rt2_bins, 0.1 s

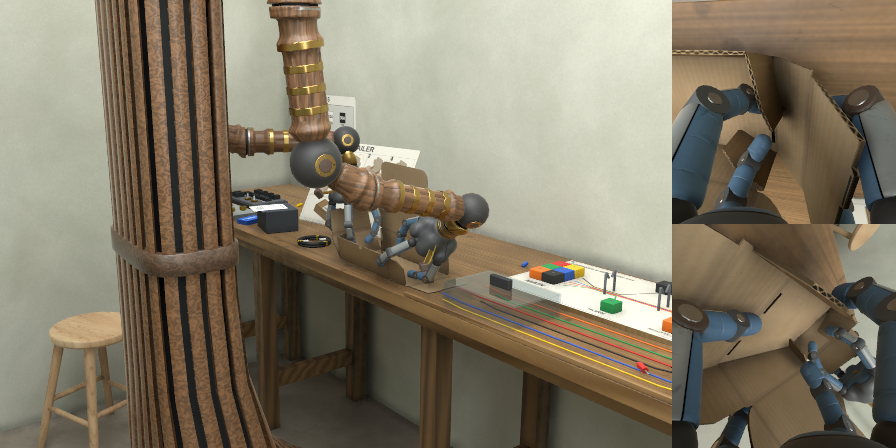R 489 -63 51, -5 81 -58, 3 58 81, 67, tips 0 -45 176, 78 -3 180, 0 42 179, -88 26 177. L 484 173 51, 1 -16 -99, -73 67 -12, 50, tips 0 35 179, 33 4 178, 0 -35 179, -35 0 178. Base. Camera -650 -1582 594, 51 83 -23, 85 -52 -1

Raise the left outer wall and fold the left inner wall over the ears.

0 128 128 128 128 128 128 137 128 128 128 128 128 128 128 128 128 128 128 128 129 131 133 114 129 128 189 128 128 128 128 128 128 128 128 128 128 128 129 128 128 128
